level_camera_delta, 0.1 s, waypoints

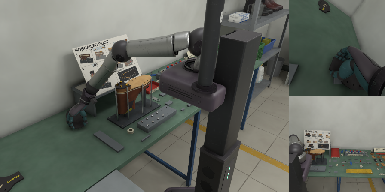R -377 823 1114, 3 100 -6, -89 0 -46, 48, tips 15 15 124, 21 77 125, 4 78 125, -12 83 122, -28 88 109. Base. Camera 846, 0 49 87, 100 0 0

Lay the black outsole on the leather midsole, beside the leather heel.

R503473496500500500486t504546484i499471492m501483496r500494499l500498500 B500500500
